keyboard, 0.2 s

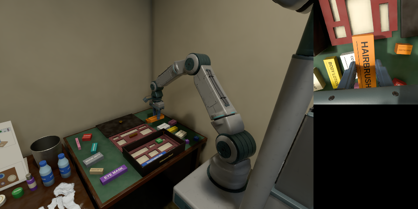R 7 542 999, 0 100 1, -60 -1 80, 35. Base. Camera 638, 1 41 91, 100 -2 0

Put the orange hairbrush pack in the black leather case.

> a15 r7 s42 x8
